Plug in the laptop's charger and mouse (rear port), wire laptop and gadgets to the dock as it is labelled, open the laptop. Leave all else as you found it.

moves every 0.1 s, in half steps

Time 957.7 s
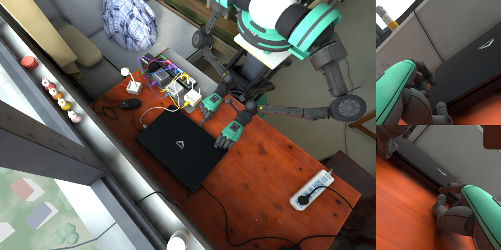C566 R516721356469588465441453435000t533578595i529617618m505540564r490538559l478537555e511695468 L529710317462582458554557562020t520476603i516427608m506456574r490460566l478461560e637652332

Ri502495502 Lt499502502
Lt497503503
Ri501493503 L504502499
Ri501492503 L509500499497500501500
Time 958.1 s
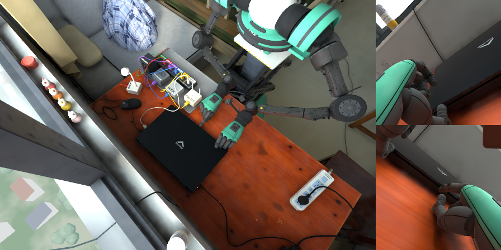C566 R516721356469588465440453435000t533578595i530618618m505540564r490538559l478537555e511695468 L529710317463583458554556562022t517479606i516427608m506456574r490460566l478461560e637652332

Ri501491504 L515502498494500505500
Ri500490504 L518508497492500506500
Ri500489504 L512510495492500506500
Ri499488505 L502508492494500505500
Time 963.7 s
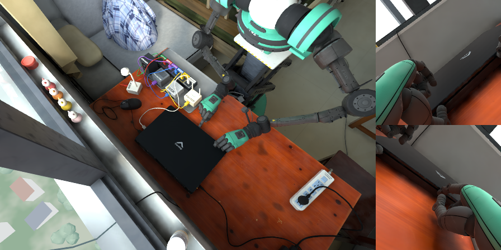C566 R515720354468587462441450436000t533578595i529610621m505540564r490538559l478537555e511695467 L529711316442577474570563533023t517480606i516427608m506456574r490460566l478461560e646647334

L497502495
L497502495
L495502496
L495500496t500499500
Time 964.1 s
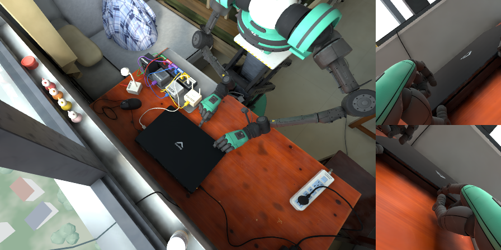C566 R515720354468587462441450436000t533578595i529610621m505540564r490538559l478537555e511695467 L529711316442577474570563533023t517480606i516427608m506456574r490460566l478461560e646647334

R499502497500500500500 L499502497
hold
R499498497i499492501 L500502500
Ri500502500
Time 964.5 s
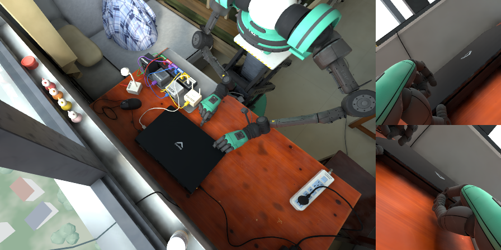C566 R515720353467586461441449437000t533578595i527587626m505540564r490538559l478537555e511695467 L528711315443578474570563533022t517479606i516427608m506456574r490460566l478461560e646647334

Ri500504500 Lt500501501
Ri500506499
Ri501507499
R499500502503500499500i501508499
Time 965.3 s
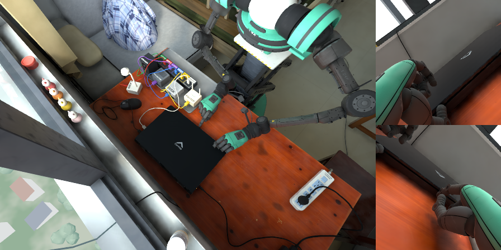C566 R515719355467587463441451436000t533578595i528605623m505540564r490538559l478537555e511695468 L528711315442578474570563533022t516479606i516427608m506456574r490460566l478461560e646647334

R498496499499500504500
Lt500502501
hold
Lt500502500
Lt500501500
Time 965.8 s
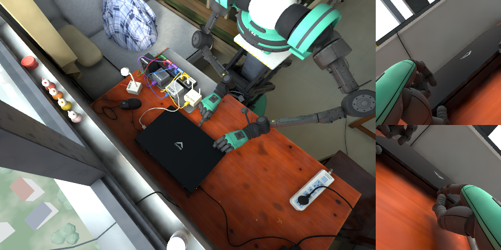C566 R514719355466586463442450436000t533578595i529609622m505540564r490538559l478537555e511695468 L528711315443578474570563533024t516481607i516427608m506456574r490460566l478461560e646647334

Lt500499499
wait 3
R499500497 L498498499
R497502497 L497498497
R495502494 L497496497
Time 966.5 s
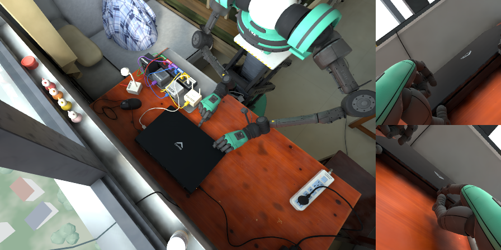C566 R514719354466586463442450436000t533578595i529609622m505540564r490538559l478537555e511695467 L528711315443578474570563533023t517480606i516427608m506456574r490460566l478461560e646647334

R497504497 Lt500499500
R497504497 L498496499498500499500
R497506497 L498500499
R499504497i501502499
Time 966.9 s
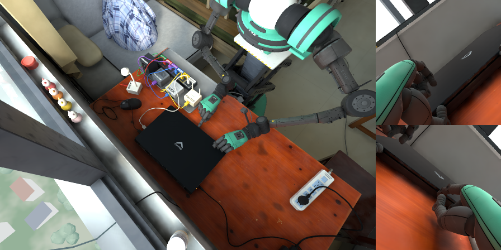C566 R514719354466586462442449436000t533578595i528608622m505540564r490538559l478537555e511695467 L528711315443578473570563533023t516480607i516427608m506456574r490460566l478461560e646647334

hold
R498504499i501503499
Ri501503499
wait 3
R499504497 L499498497
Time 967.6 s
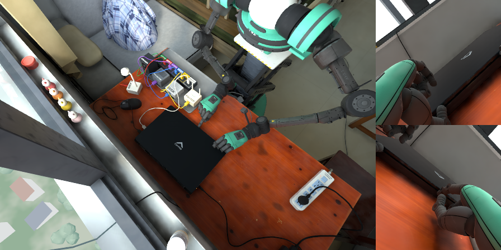C566 R514720354466586462442449436000t533578595i528609622m505540564r490538559l478537555e511695467 L528711315443578473570563533023t516480607i516427608m506456574r490460566l478461560e646647334

R499506497 L497498497
R499508497
R498510499i501503499 Lt500498499
Ri502502499 L498498499
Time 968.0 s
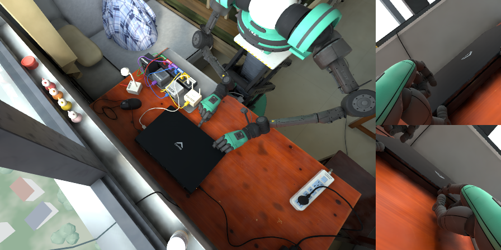C566 R514720354465586462442448437000t533578595i528612621m505540564r490538559l478537555e511695468 L528711315443578473570563533024t517480607i516427608m506456574r490460566l478461560e646647334

R497508497
R497508497 L496498499
Ri502500500 Lt500498498
Ri502499500 Lt500497498
hold
Ri502498501
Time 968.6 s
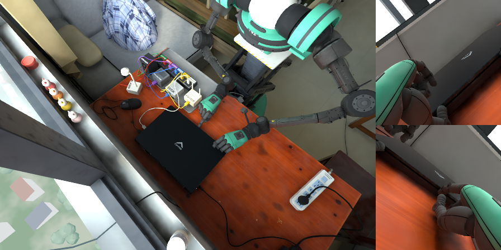C566 R514721354465585461442448437000t533578595i528612620m505540564r490538559l478537555e511695468 L528711315443578473570563533024t517480607i516427608m506456574r490460566l478461560e646647334

Ri502498501 L499496497
R496508499 L497494497
R498510499i502497501 Lt500496498
L496492499
R498510499i502496502 L497492497t500496497
Ri502495502 L497490497t500495497
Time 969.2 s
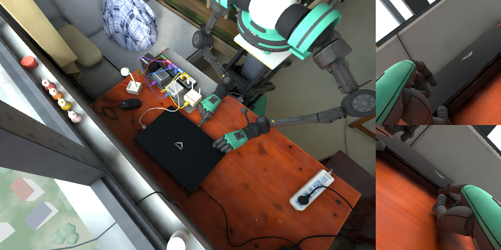C566 R514721354465585461442448437000t533578595i529613620m505540564r490538559l478537555e512696468 L528710315443578473570563533024t517481607i516427608m506456574r490460566l478461560e646647334

Ri502494502
Lt499495496
Ri501493503 Lt499494496
Ri500492503 L497492501
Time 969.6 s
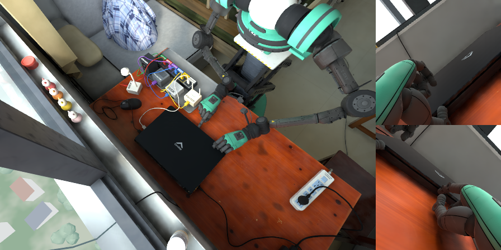C566 R514721354465585461442448437000t533578595i530614620m505540564r490538559l478537555e511696468 L527710314443577473570563533024t516481608i516427608m506456574r490460566l478461560e646647334

Ri500491503 Lt501494495
Lt501494495
R500510500i500490503 L497490501
R499512502i500489504 L497488501t502495495
R499514502 L496488501t502495495
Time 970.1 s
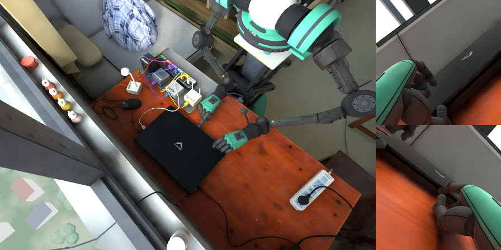C566 R514721354465585461442448437000t533578595i529613620m505540564r490538559l478537555e512696468 L527710314443577473570563532023t517479607i516427608m506456574r490460566l478461560e646647334

Ri500488504 L496488501t502495495
R499514502i500487504 L497488501t502496495
Ri500486505 L497488501
R501514503i500485505 Lt502497495
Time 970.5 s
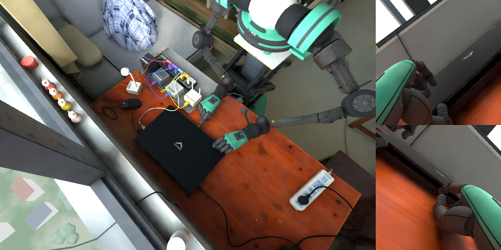C566 R514721354465585461442447438000t533578595i529614620m505540564r490538559l478537555e512696468 L527709314443577473570563532021t519478606i516427608m506456574r490460566l478461560e646647334

hold
Ri499483505 Lt502498496
Ri499482505
hold
R501514503i500481506 Lt500499497
L497490501
R501516503i500480506 L496490501t499500497
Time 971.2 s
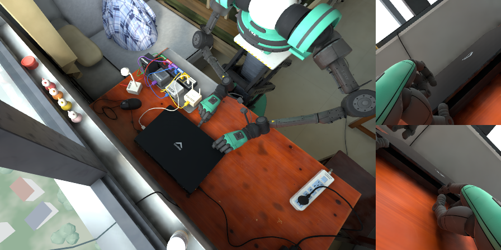C566 R514721353465585460442447438000t533578595i529614620m505540564r490538559l478537555e512696468 L527709314443577473570563532022t520479606i516427608m506456574r490460566l478461560e646647334

Ri500479506 L496490499
R501516503507498498500i499478506 L496490499
Ri499477506 L496488499
R501516503
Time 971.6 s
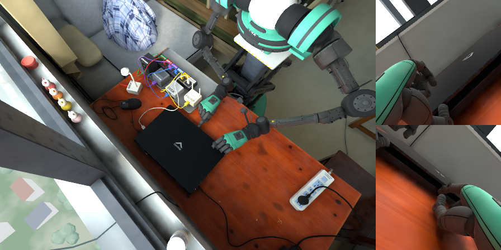C566 R514721353464584460443446438000t533578595i529614620m505540564r490538559l478537555e512696468 L527708314443577473570563532023t520480606i516427608m506456574r490460566l478461560e646647334

Ri499476506 L497490501
R501516503i499475506
Ri499474506
Ri499474506
Ri499473506 Lt500499497
R501518503i499473506 L498492499
R501516503i499472506 L498490499
R500516500 L496488499
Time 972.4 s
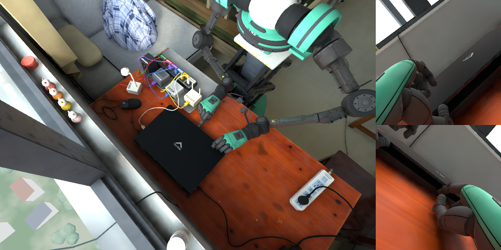C566 R513721353464584460443446438000t533578595i529612620m505540564r490538559l478537555e512696468 L527708314443577473570563532023t520480606i516427608m506456574r490460566l478461560e646647334

Ri499472506 L496486499t500498497
Ri499472505 L496482499
L495482496
L495480496
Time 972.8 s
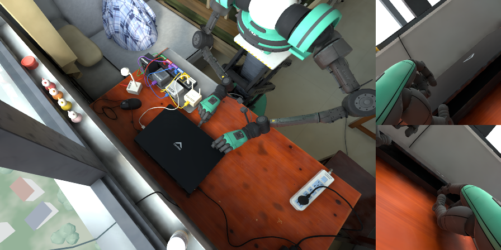C566 R513721353464584459443446438000t533578595i529610621m505540564r490538559l478537555e512695468 L526706313443577473570563532023t520480606i516427608m506456574r490460566l478461560e646646334

L497478497
L497478497
R501520503 L495480496
Ri498472505 L495478496
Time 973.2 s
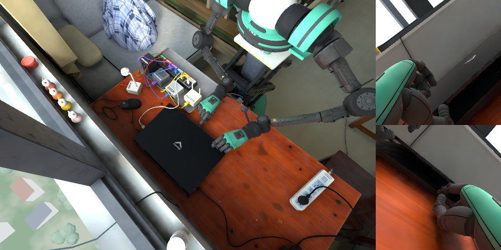C566 R513721353464584459443446438000t533578595i529610621m505540564r490538559l478537555e512695467 L526703313443577473570563532023t520480606i516427608m506456574r490460566l478461560e646645334

L494478498
L496476499t499497497
R501522503 L494476498
L495478496
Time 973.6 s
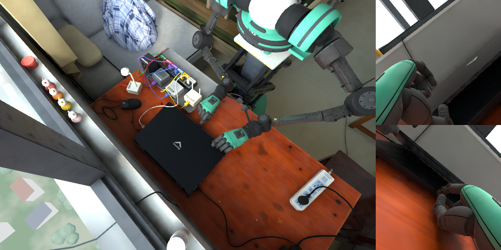C566 R513721352464584459443446438000t533578595i529610621m505540564r490538559l478537555e512695467 L525700313443577473570563532023t520480606i516427608m506456574r490460566l478461560e647644334

L497480497
L497484497
L498488499
Ri498472506
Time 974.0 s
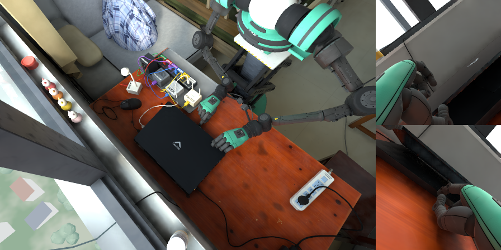C566 R513721352464584459443446438000t533578595i529610621m505540564r490538559l478537555e512695467 L525698312442577473570563532023t519480606i516427608m506456574r490460566l478461560e647643334

hold
Lt501497497
R501518504 L498494499503496499500
R501514504i498473505 L500496500504490495500
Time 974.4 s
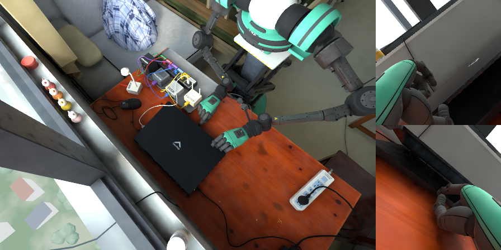C566 R513720352464584459443446438000t533578595i529610622m505540564r490538559l478537555e512695467 L525697312443578473570563534023t520480606i516427608m506456574r490460566l478461560e647643334

R501506503510500495500 L499498502506480494500
R501500503513498493500 L501502503507474492500
R501496503516498490500 L501504503507470490500
R497484501516500488500i499497500 L501506503508468488500
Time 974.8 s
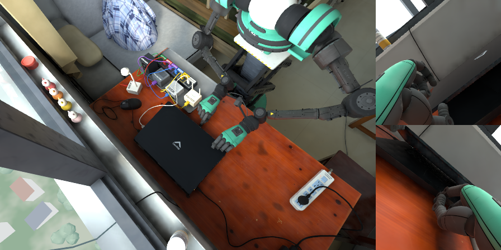C566 R513719353468588465441453434000t533578595i528589626m505540564r490538559l478537555e511695466 L525698312453582467565557550021t520478605i516427608m506456574r490460566l478461560e644644333

R496484501517500486500i499504499 L503508503508466488500
R493484496519500485500i499507499 L502512501508468488500t500499498
R492486491519500485500i501512498 L499516497507474490500t499500499
R491490489517500484500i502515496 L491516489t497502502
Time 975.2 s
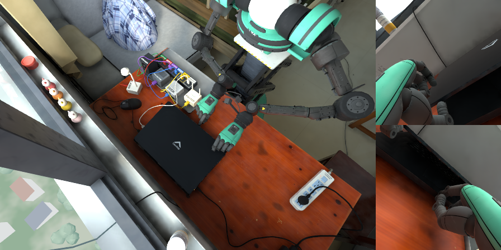C566 R512717352478595477437468429000t533578595i528599625m505540564r490538559l478537555e511693462 L526701311466587463558550565020t520476603i516427608m506456574r490460566l478461560e638647331

R489494488514500488500i501511497 L488512486t497503503
R489494488509500490500i501510497 L488506486500498500500t497503503
R487498490506500494500 L491504489
Ri503518495
